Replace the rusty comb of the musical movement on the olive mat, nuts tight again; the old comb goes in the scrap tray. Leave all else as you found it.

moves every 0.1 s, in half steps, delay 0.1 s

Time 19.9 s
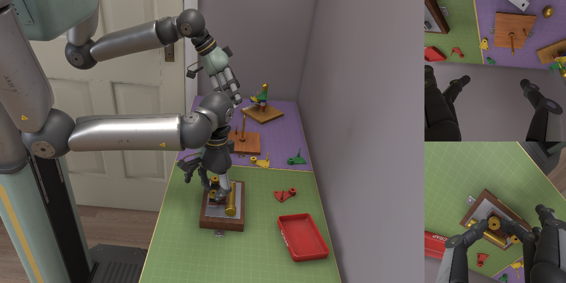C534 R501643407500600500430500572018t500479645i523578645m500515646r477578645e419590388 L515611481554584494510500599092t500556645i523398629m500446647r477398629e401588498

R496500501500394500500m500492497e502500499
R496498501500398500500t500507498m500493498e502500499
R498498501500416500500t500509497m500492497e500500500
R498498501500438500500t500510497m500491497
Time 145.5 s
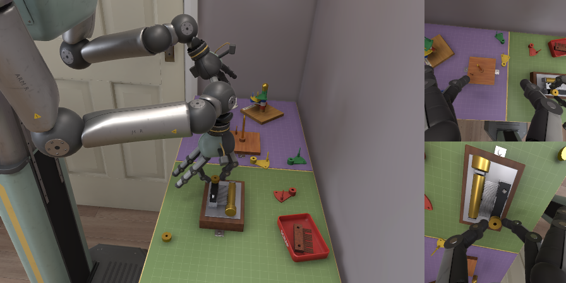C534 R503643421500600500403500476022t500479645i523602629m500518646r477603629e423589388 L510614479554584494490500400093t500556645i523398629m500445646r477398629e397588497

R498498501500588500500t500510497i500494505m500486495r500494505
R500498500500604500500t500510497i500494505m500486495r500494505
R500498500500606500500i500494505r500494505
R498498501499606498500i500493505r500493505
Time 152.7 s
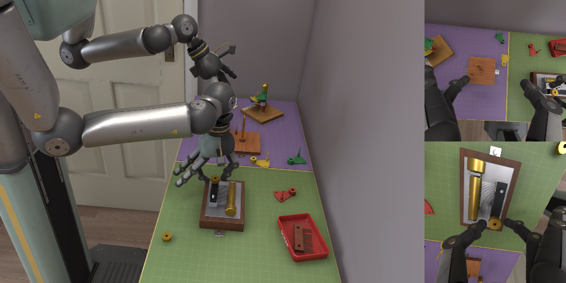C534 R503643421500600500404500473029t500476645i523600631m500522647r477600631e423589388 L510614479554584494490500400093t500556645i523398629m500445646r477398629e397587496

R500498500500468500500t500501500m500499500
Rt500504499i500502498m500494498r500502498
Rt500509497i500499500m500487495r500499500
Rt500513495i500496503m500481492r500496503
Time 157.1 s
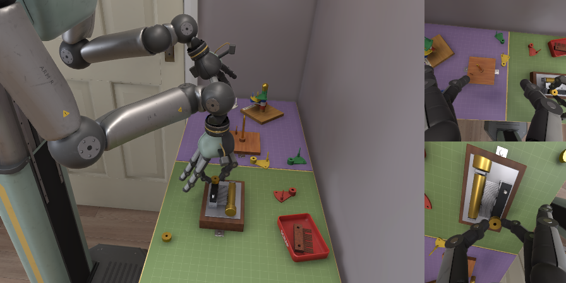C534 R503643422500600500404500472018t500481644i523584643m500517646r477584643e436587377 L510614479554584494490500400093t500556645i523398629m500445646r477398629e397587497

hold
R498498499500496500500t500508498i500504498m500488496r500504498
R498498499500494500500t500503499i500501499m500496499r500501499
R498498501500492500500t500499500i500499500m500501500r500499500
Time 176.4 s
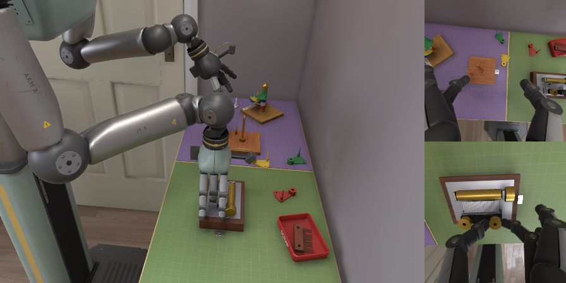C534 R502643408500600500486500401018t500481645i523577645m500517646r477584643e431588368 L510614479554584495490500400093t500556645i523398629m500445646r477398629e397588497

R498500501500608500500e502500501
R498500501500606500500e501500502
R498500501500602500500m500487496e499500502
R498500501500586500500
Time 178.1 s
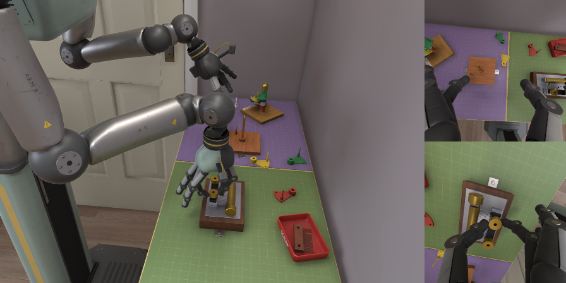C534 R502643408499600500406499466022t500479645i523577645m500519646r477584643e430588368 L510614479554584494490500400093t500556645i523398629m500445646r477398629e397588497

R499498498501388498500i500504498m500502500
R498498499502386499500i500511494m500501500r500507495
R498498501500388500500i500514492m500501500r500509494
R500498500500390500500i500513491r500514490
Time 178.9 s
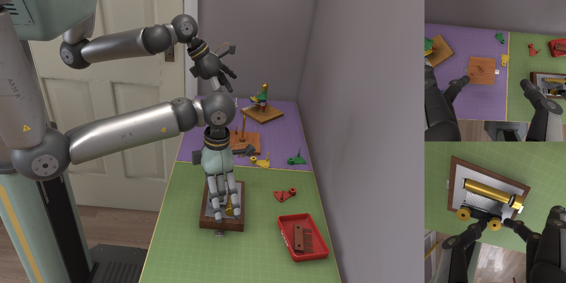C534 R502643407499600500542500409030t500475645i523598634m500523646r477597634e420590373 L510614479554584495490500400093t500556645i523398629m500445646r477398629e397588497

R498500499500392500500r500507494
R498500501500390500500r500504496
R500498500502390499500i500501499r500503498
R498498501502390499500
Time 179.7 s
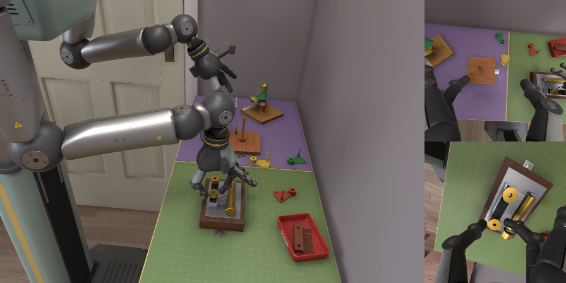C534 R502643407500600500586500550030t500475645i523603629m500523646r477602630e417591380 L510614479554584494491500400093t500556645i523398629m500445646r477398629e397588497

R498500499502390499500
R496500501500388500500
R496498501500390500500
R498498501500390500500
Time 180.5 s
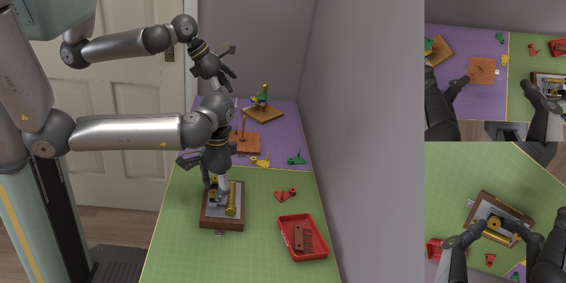C534 R502643408500600500442500581030t500475645i523603629m500523646r477602630e419590388 L510614479554584494490500400093t500556645i523398629m500445646r477398629e397587497

R498498499502390499500e501500502
R498498499502388499500e500500500
R498500499500398500500t500501500m500499500e499500496
R498500499500440500500t500505500m500496500
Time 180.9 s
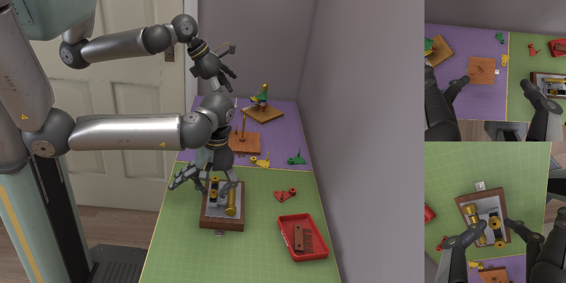C534 R502642407500600500401500511030t500475645i523603629m500523646r477602630e419589388 L510614479554584494490500400093t500556645i523398629m500445646r477398629e397587496

R499498498500484500500
R500498500499504498500t500505500m500496500
R498498499499508498500t500501500m500498500
R498498499500512500500t500504499i500497502m500494498r500499500
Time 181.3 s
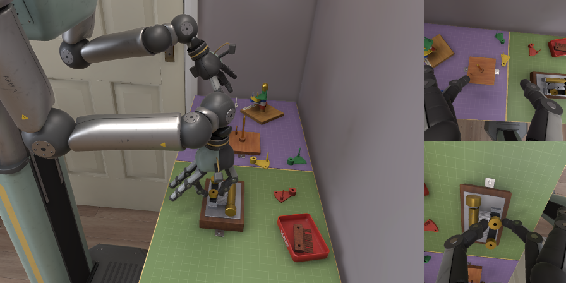C534 R502643407500600500401500486022t500479645i523603629m500519646r477602630e419590388 L510614479554584494491500400093t500556645i523398629m500445646r477398629e397587497

R498500499500522500500t500508497i500494505m500488496r500496503
R498500501500554500500t500510496i500494505m500486494r500494505
R498498501500588500500i500494505m500487495r500494505
R498498501500604500500t500510497i500494505m500486495r500496503
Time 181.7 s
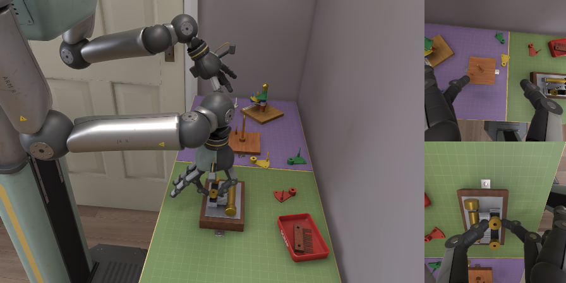C534 R502643407500600500400500508018t500481644i523598633m500517645r477595636e418590387 L510614479554584494490500400093t500556645i523398629m500445646r477398629e397587497

R498498501500606500500i500493505r500497502
R498498501500606500500i500493504r500497502
R498498501500606500500i500493504
R500498500500606500500i500493504r500497502
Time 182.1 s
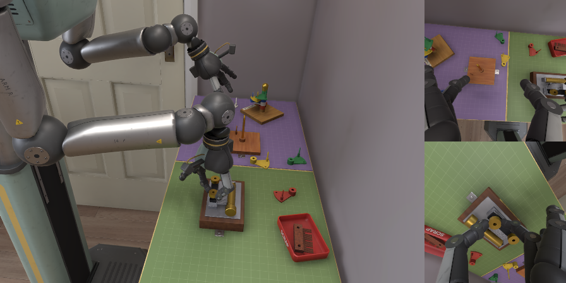C534 R502643407500600500435500576018t500481645i523590639m500516645r477590639e416590383 L510614479554584494490500400093t500556645i523398629m500445646r477398629e397587497

R500498500500608500500i500493504
R500498500498608499500i500493504
R500498500498606499500i500494503
R499498498500604500500
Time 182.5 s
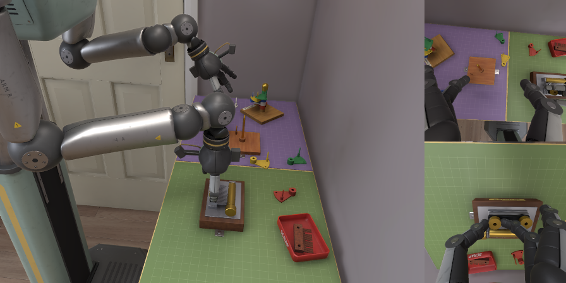C534 R502643408500600500510500599018t500481645i523582643m500516646r477588641e417591378 L510614479554584494490500400093t500556645i523398629m500445646r477398629e397587497

R500498500502606499500
R500498500500608500500
R499498498500606500500
R499498498499606498500
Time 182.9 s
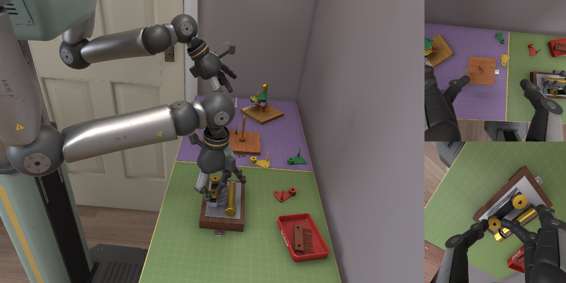C534 R502643408500600500578500563018t500480645i523579645m500516646r477587641e418591375 L510614479554584494490500400093t500556645i523398629m500445646r477398629e397587497

R500498500499608498500
R499498498500606500500i500499500m500488496
R499498498500606500500e527496486
R500498500500606500500
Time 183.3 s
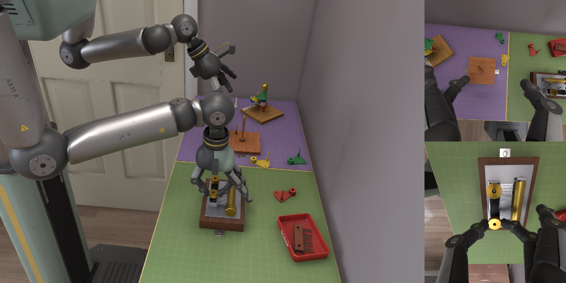C534 R502643407500600500599500488018t500480645i523578645m500516646r477587641e421590372 L510614479554584494490500400093t500556645i523398629m500445646r477398629e397587497

R498498499500606500500t500509497m500489496
R498498499500606500500m500490496
R498498499500606500500
R498498499500606500500
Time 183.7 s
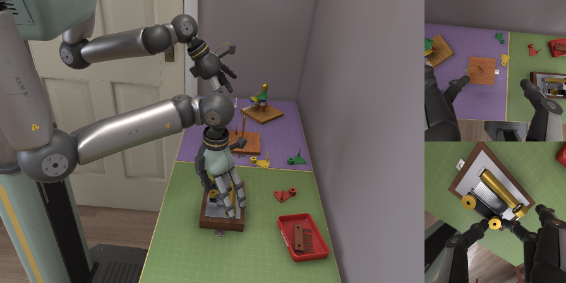C534 R502643407500600500560500420018t500480645i523578645m500516646r477587641e426589370 L510614479554584495490500400093t500556645i523398629m500445646r477398629e397587497

R498498501500608500500t500508497m500490497
R498498501500606500500e519494495
R498498499500606500500e508498498
R498498499500606500500e502500499
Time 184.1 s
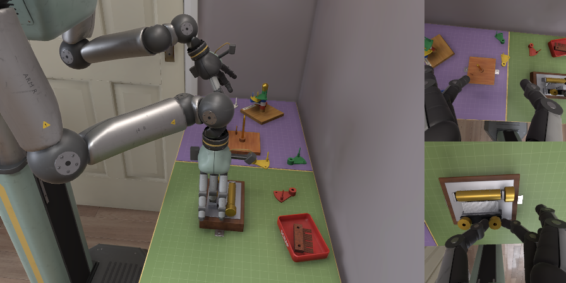C534 R502643407500600500485500401019t500481645i523578645m500517646r477587641e431588368 L510614479554584494490500400093t500556645i523398629m500445646r477398629e397587497

R498498501500606500500e500500500
R498498501500606500500e501500502
R498498501500602500500m500491496e502500501
R498498501500586500500
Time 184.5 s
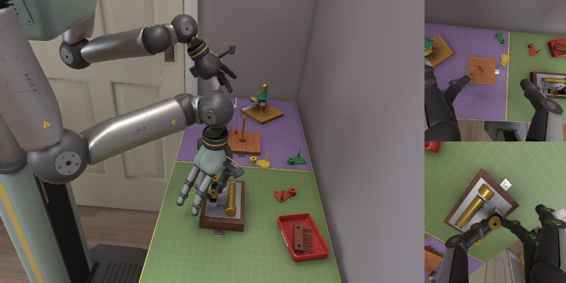C534 R501643408500600500419500441018t500481645i523578645m500517646r477587641e431588368 L510614479554584494490500400093t500556645i523398629m500445646r477398629e397587497

R498498501500562500500t500507498m500491497e502500501
R498498501500532500500t500508497m500489496
Rt500510497m500486495
R498498499500502500500
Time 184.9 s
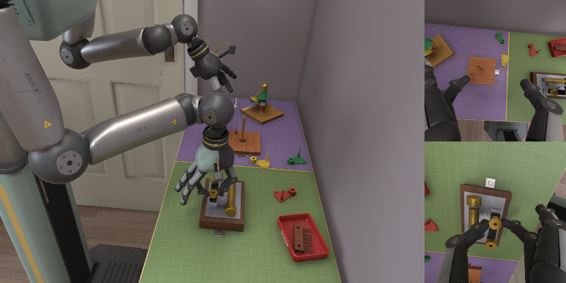C534 R502643408500600500401500485019t500481645i523578645m500517646r477587641e431588368 L510614479554584494490500400093t500556645i523398629m500445646r477398629e397587497

hold
Rt500507498m500490497
R498498501500496500500t500502499m500496499
R498498501500492500500t500499500m500501500
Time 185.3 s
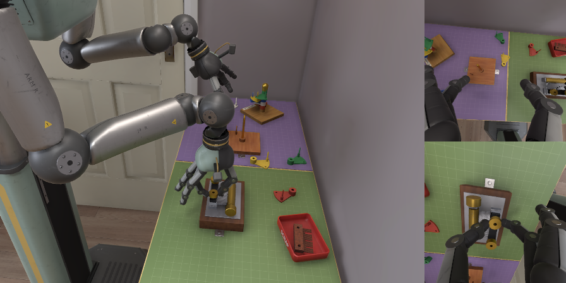C534 R502643408500600500401500486018t500481645i523578645m500517646r477587641e431588368 L510614479554584494490500400093t500556645i523398629m500445646r477398629e397587497

R498498499500492500500
R498498499500486500500t500499500m500501500
R498500499500448500500t500499500
R498500501502410499500t500497500i500502499m500503500r500501499
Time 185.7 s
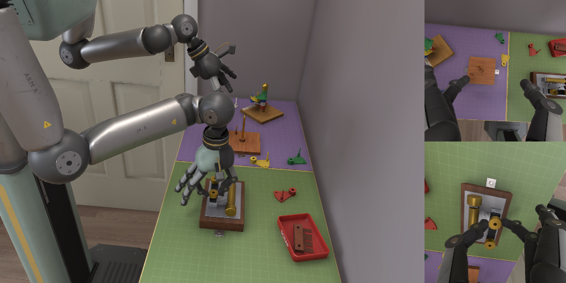C534 R502643407500600500402500479022t500479645i523578645m500519646r477587641e431588368 L510614479554584494490500400093t500556645i523398629m500445646r477398629e397587496

R498498499502392499500t500496500m500503500
R498498499500390500500
R499498498499388498500i500511494r500508495
R500498500500388500500i500514492m500501500r500511492
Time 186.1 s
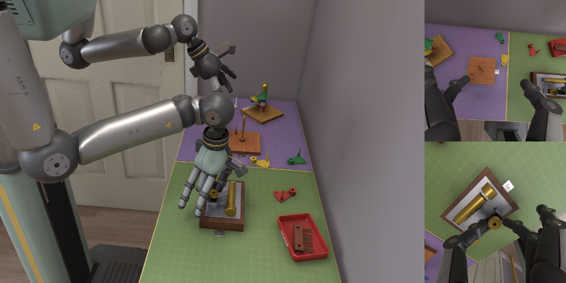C534 R501643407499600500442500419028t500476645i523579644m500521646r477588640e425590370 L510614479554584494490500400093t500556645i523398629m500445646r477398629e397587496

R500498500500388500500i500517490m500501500r500511492
R500500500502388499500i500513491r500508493
R498500501502390499500i500510493
R498498501500388500500i500506495r500503497
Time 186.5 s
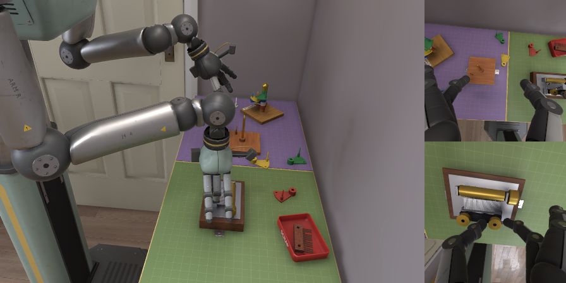C534 R502643407500600500522500402029t500475645i523596634m500522646r477599632e421590372 L510614479554584494490500400093t500556645i523398629m500445646r477398629e397587496

R498498501500390500500
R498500499502390499500
R498500501502390499500
R498498501500388500500
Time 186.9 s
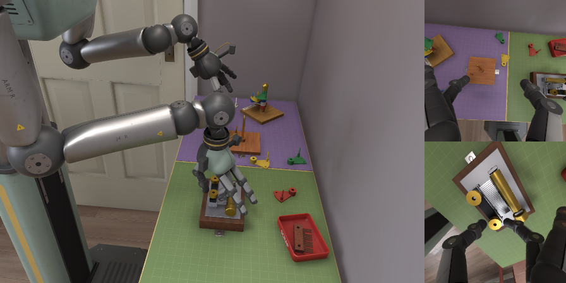C534 R502643407500600500587500450030t500475645i523602630m500523647r477602630e418591375 L510614479554584494490500400093t500556645i523398629m500445646r477398629e397587496

R498498501500388500500
R498498501500392500500
R498498501502392499500
R498500501502388499500
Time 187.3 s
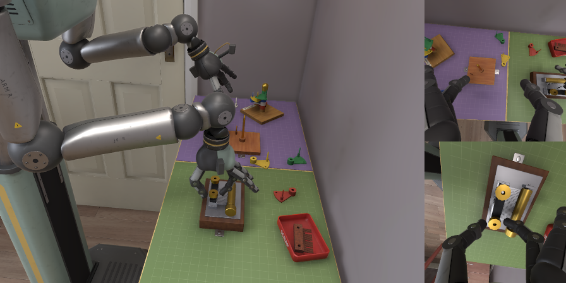C534 R502643408500600500595500531030t500475645i523602629m500523647r477602629e416591379 L510614479554584494490500400093t500556645i523398629m500445646r477398629e397587497

R498500501500388500500
R498498499500388500500
R498498501500390500500
R498498501500388500500
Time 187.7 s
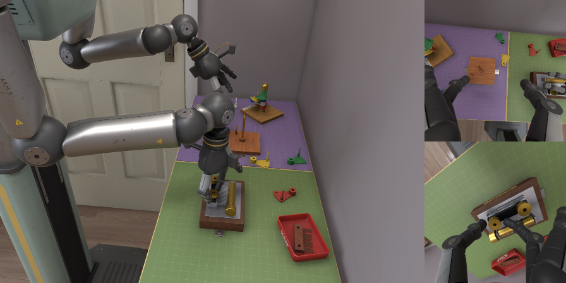C534 R502643408500600500541500591030t500475645i523602629m500523647r477602629e417590383 L510614479554584494490500400093t500556645i523398629m500445646r477398629e397587497

R498498501500388500500
R498498499500390500500
R498500499500390500500e505498511
R498500499500390500500e501500502
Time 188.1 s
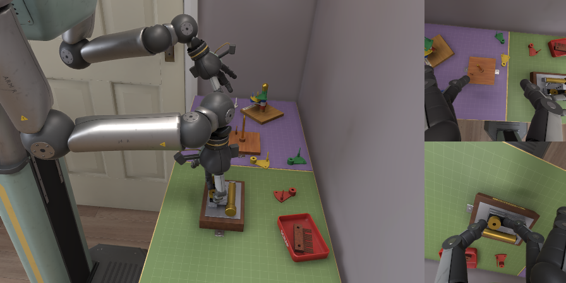C534 R502643408500600500459500591030t500475645i523602629m500523647r477602629e419590388 L510614479554584494490500400093t500556645i523398629m500445646r477398629e397587497

R496498499500390500500e501500502
R498498499502388499500e501498502
R498498499502388499500e500500500
R498498499500396500500t500502500m500498500e499500498
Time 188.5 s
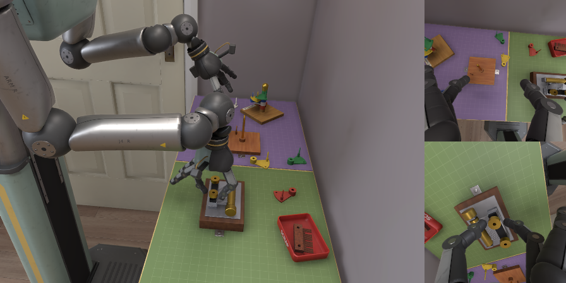C534 R502643407500600500405500532030t500475645i523602629m500523647r477602629e419589388 L510614479554584494490500400093t500556645i523398629m500445646r477398629e397587497

R498498499500438500500t500505500m500495500
R499498498500482500500t500505500
R500500500500504500500t500502500m500498500
R498500501500508500500t500505498i500498502m500493498r500498502
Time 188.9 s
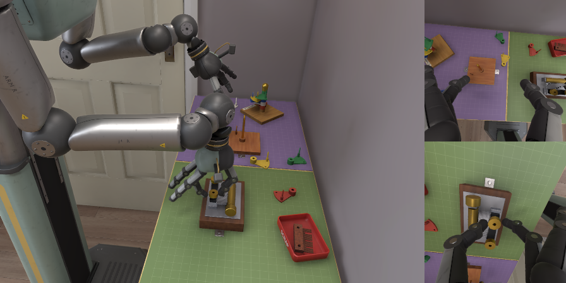C534 R502643407500600500401500485023t500478645i523602629m500519647r477602629e419589389 L510614479554584494490500400093t500556645i523398629m500445646r477398629e397587496

R498498499499512498500t500509497i500494505m500488496r500495504
R498498499499522498500t500511496m500485494r500494505
R498498501500554500500i500494505r500494505
R498498501500588500500t500511496i500494505m500485494r500494505
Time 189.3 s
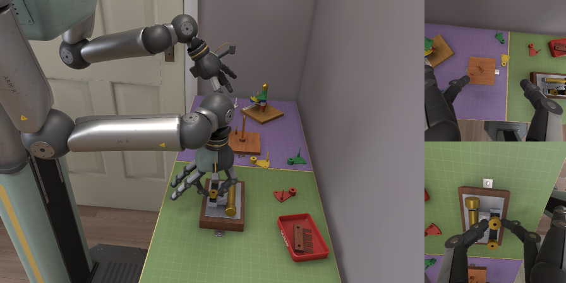C534 R502643407500600500400500495018t500480645i523598633m500517646r477598633e419590387 L510614479554584494490500400093t500556645i523398629m500445646r477398629e397587496

R498498501500604500500i500493505r500493505
R498498501500608500500i500493505r500493504
R498498501500606500500m500486495r500493504
R500498500500606500500i500495503r500493504
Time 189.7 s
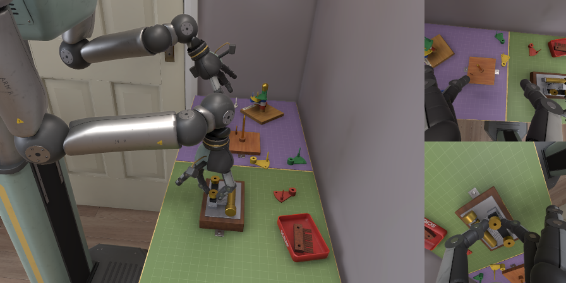C534 R502643407500600500421500562018t500481644i523591639m500516646r477590638e417590384 L510614479554584494490500400093t500556645i523398629m500445646r477398629e397587496

R500498500500606500500r500493504
R500498500500606500500r500493504
R500498500498606501500i500497502r500493503
R500498500498606501500
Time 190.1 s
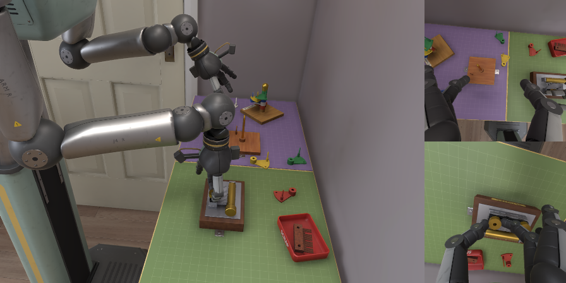C534 R502643407500600501489499599018t500481644i523586642m500516646r477582643e416591380 L510614479554584494490500400093t500556645i523398629m500445646r477398629e397587496

R500498500499606498500
R498498501499608498500t500510497i500499500
R498498501500606500500i500501499
R499498498500606500500
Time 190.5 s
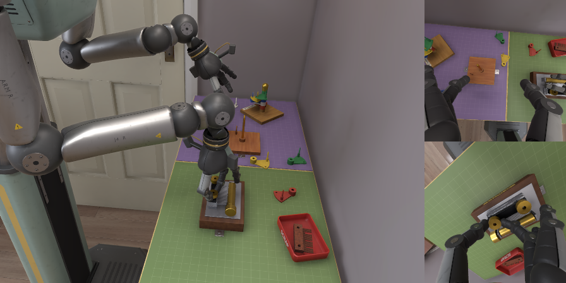C534 R502643408500600500564500577018t500481645i523584643m500516646r477577645e417591376 L510614479554584494490500400093t500556645i523398629m500445646r477398629e397587496

R499498498500604500500i500498501m500487495
R499498498500608500500
R498498499500608500500t500509497m500488496
R498498499500604500500i500498501m500489496
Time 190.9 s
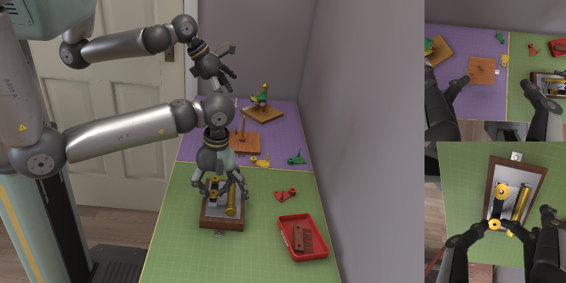C534 R502643407500600500600500507018t500480645i523583643m500516646r477577645e420590374 L510614479554584494491500400093t500556645i523398629m500445646r477398629e397587496

R499498498498606501500
R499498498498606501500t500508497m500489496e531496485
R498498499499606498500i500499500m500490496
R498498499499606498500
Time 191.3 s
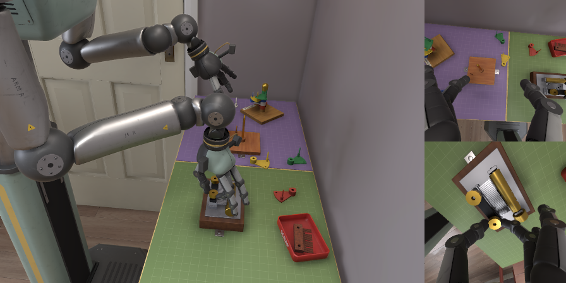C534 R502643407499600500575500434018t500480645i523581644m500516646r477577645e424590371 L510614479554584495491500400093t500556645i523398629m500445646r477398629e397587497

R498498501500606500500i500498500
R498498499500608500500i500497501
R498498499500606500500
R498498501500606500500t500509497m500488496e512496499
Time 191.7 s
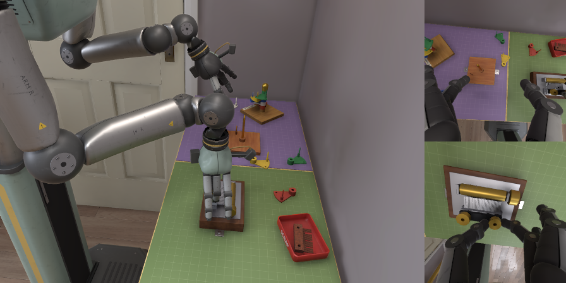C534 R502643407500600500505500400018t500480645i523579644m500517646r477577645e429589369 L510614479554584495490500400093t500556645i523398629m500445646r477398629e398588497

R498498501500606500500e501498502
R496498501500608500500e499500502
R498498501500608500500m500487495e500500500
R498498501500602500500m500488495e500500500
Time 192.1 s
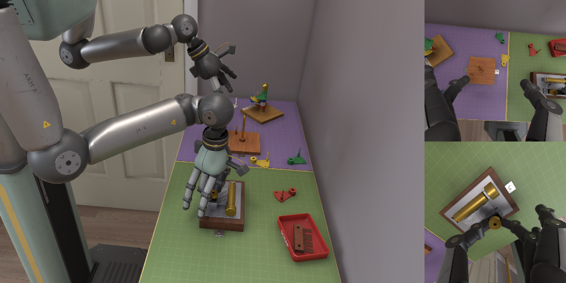C534 R501643408500600500431500427018t500481645i523578645m500517646r477577645e431588368 L510614479554584494490500400093t500556645i523398629m500445646r477398629e397587496

R498498501500586500500t500508497m500489496
R498498501500562500500
R498498501500532500500
hold
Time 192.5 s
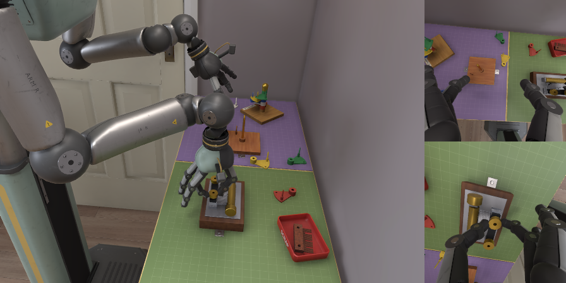C534 R501643408500600500402500482018t500481645i523578645m500517646r477577645e432588368 L510614479554584494490500400093t500556645i523398629m500445646r477398629e397587497

hold
R498498499500496500500t500506498m500491497
R498498499500492500500t500502499m500497499
R498498501500492500500t500499500m500501500
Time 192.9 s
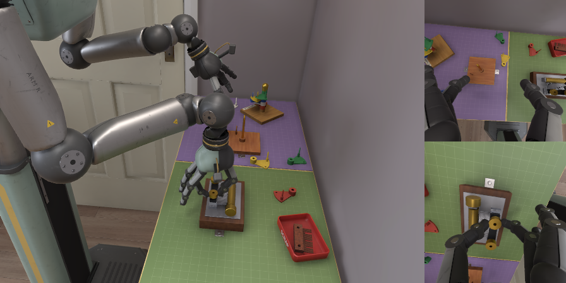C534 R501643408500600500401500485018t500481645i523578645m500517646r477577645e432588368 L510614479554584494490500400093t500556645i523398629m500445646r477398629e397587497

R498498501500486500500
R498498499500452500500t500499500m500501500
R498498499500414500500t500499500m500501500
R498498499502398499500t500497500i500502499m500503500r500502499
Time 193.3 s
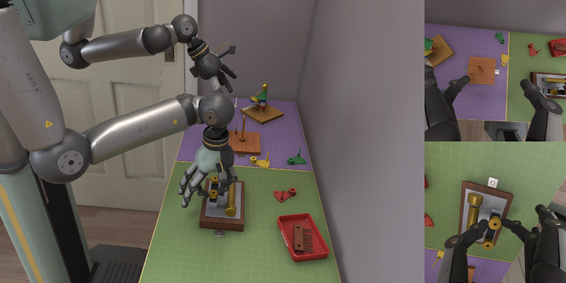C534 R502643408499600500406499467022t500479645i523578645m500519646r477577645e431588368 L510614479554584494490500400093t500556645i523398629m500445646r477398629e397587497

R498498499502396499500t500496500m500503500
R498500499500394500500t500497500i500506497r500506497
R500500500499394498500i500514492m500502500r500514492
R500498500501394498500i500517490r500516491
